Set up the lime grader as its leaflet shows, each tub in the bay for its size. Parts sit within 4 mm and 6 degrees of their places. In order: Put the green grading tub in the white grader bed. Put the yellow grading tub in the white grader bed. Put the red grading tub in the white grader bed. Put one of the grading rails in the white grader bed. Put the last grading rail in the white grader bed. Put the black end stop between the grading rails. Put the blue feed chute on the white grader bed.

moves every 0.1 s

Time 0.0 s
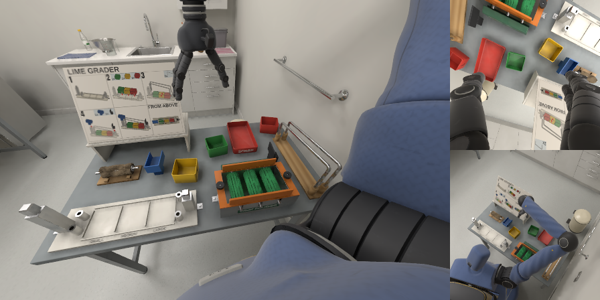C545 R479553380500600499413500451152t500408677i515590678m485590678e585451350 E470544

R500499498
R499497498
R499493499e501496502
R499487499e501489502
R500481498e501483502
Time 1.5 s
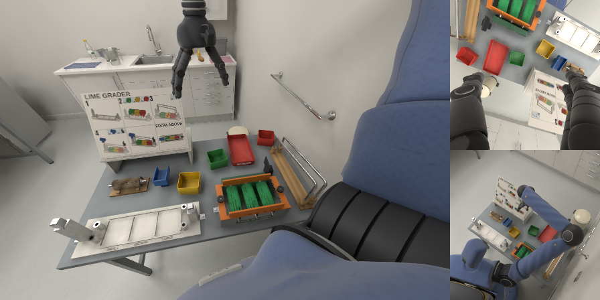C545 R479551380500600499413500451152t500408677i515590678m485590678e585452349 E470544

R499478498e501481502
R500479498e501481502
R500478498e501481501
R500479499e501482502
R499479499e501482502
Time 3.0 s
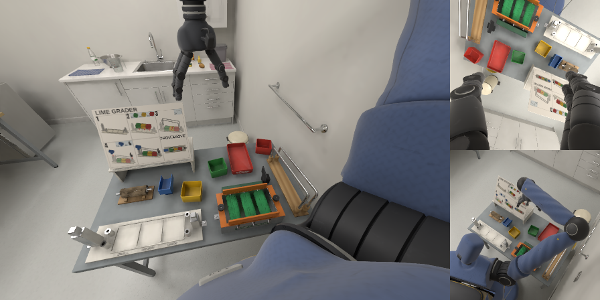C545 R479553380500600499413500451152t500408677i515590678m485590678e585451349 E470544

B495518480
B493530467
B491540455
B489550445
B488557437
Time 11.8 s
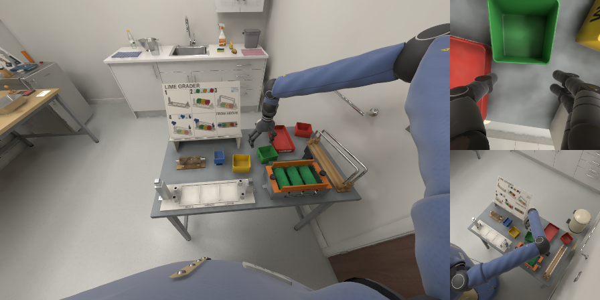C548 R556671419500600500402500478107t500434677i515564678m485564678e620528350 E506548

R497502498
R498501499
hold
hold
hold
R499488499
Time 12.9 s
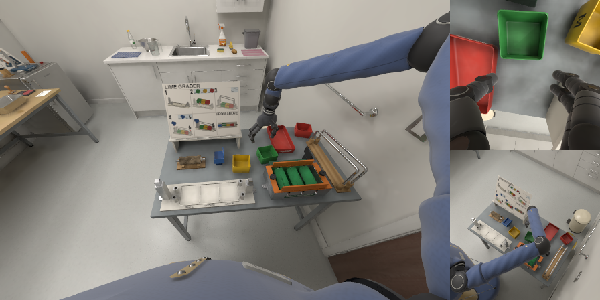C548 R556659419500600500402500478107t500434677i515564678m485564678e622520347 E506548

R499478499
R499482499
R499490499
hold
R499499500
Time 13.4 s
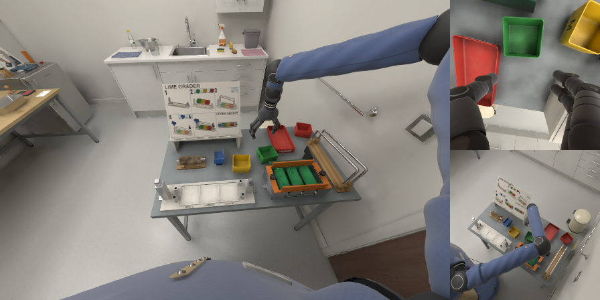C548 R556650419500600500402500478107t500434677i515564678m485564678e622516346 E506548

hold
hold
hold
R502499488t500497500i500503500m500503500e506499496
R506500478e514498491
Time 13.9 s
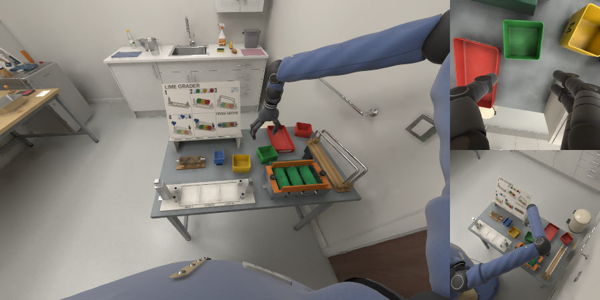C548 R557651416500600500402500478110t500433677i515565678m485565678e623515345 E506548

R510501469500499500500i500503500m500503500e522500487
R511502465e525501485
R511502467500499500500e523503486
R509502471e520502487
R506501477e513501491
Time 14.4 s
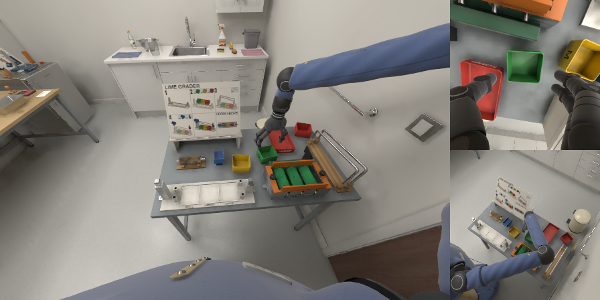C548 R563652400500600501403500477113t500432677i515567678m485567678e635515337 E506548

R504500482
R502499490
R501499496
hold
hold
hold
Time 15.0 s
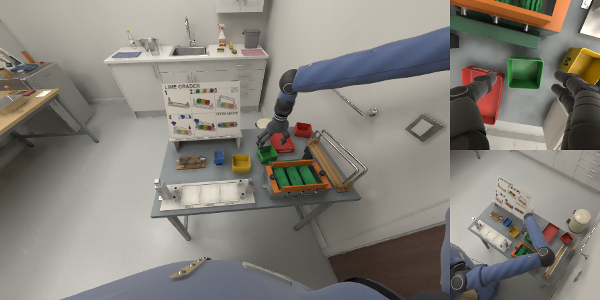C548 R564653397500600500403500477113t500432677i515567678m485567678e638515335 E506548

R498507499
R499516499
R499523499
R499526499
R499525499e499518506
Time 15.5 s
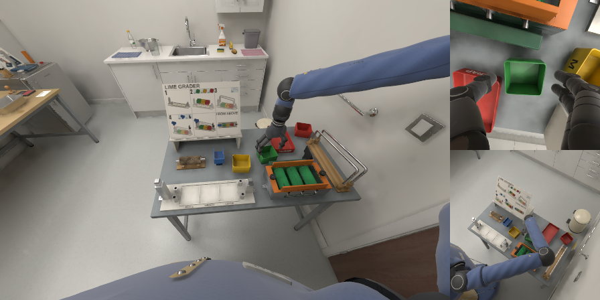C548 R564662397500600500403500477113t500432677i515567678m485567678e637521338 E506548

R499522498e498514505
R499518498e499513504
R499516498e499513504
R499512500
R499509500
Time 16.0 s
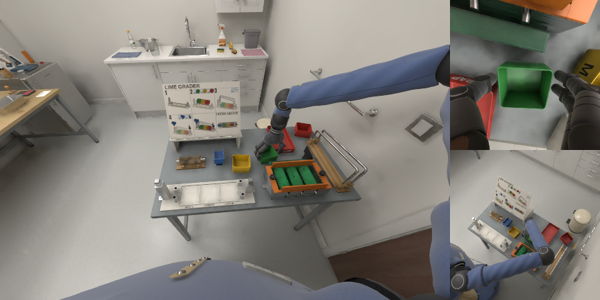C548 R564673396500600500403500477113t500432677i515567678m485567678e636527340 E506548

R499504499
hold
hold
Rt500506500i500496500m500496500
Rt500512500i500488500m500488500
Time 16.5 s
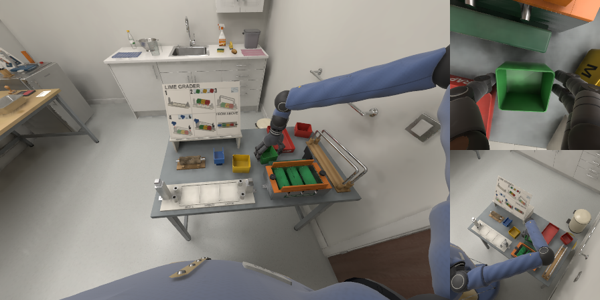C548 R564674396500600500403500477109t500434677i515565678m485565678e636528340 E506548

Ri500488500m500488500
Rt500501500i500499500m500499500
Rt500507500i500496501m500496501
Rt500517499i500490500m500490500
R499497499t500522499i500484500m500484500
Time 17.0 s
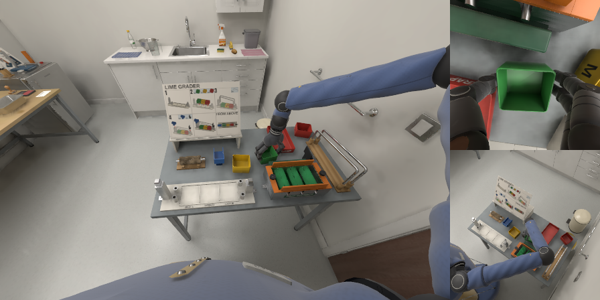C548 R564674396500600500403500477095t500442677i515559678m485559678e636528340 E506548

R499489499t500519499
R498478498500499500500t500522498i500481499m500481499
R494467496500498500500t500523498e502481494
R489460494500497500500e499476494
R481457489500494500500t500522498i500482499m500482499e495475496
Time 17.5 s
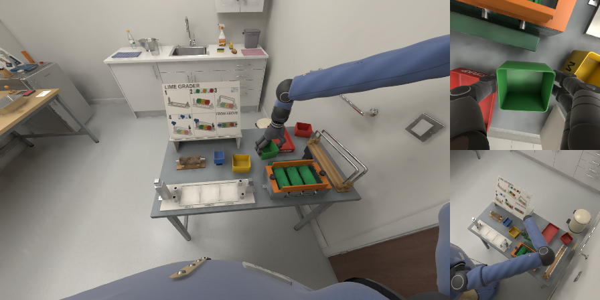C548 R561659395500600501404500473094t500442677i515558678m485558678e636519338 E506548

R473459484500490500500e490476499
R465465480500487499500t500520498i500484499m500484499e485478503
R459473477499485499500t500519498m500485499e481482507
R456481475499484500500i500485499e477486510
R453486474499483500500t500518499m500486500e475489512
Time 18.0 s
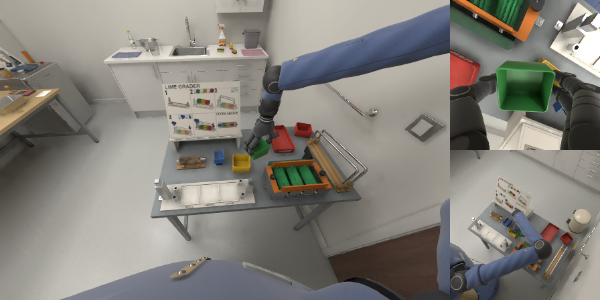C548 R541645383500600501414500449094t500441677i515558678m485558678e628507339 E506548

R452491473499482500500i500487500m500487500e471492514
R453495473499483500500t500517499e469495515
R453497473500483500500e467498516
R452500472500482500500i500487500m500487500e467498516
R452501473499482500500e464499516
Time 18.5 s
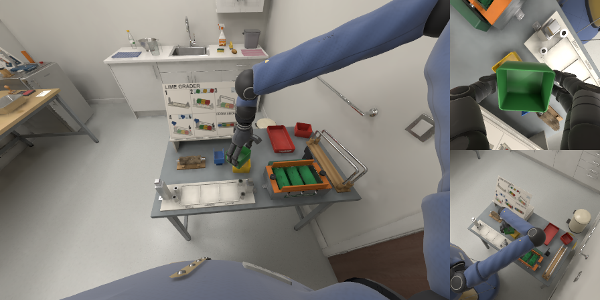C548 R516643369501600500436501423095t500441677i515558678m485558678e609503348 E506548

R452501473499483500500e461501516
R452501473500483500500e460502515
R452501473500482501500e459501513
R453502473500482501500e457500511
R453502473500483500500
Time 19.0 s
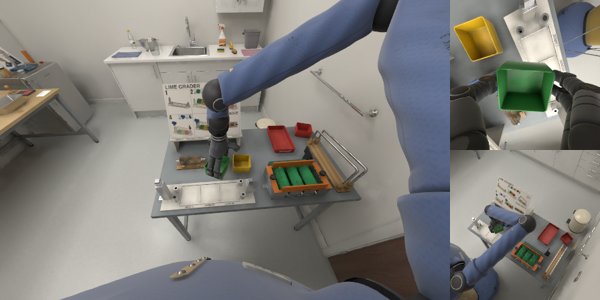C548 R491645355501600501464501407095t500441677i515558678m485558678e585502356 E506548

R453503473500483500500
R453504473499483500500
R455505474499484501500e456506506
R458506476500485501500e455504503
R463508479500486500500
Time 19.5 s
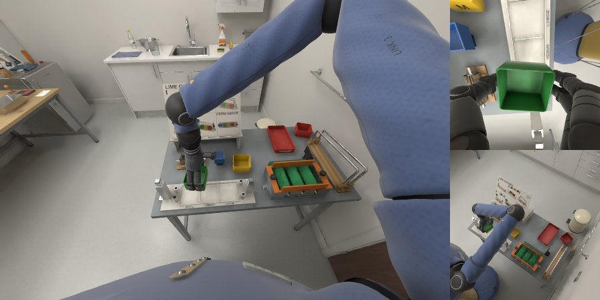C548 R469647343501600500491500400095t500441677i515558678m485558678e559503359 E506548

R468509481500488500500
R474510485500491501500
R480510489500493501500
R488510493500495501500
R494509495
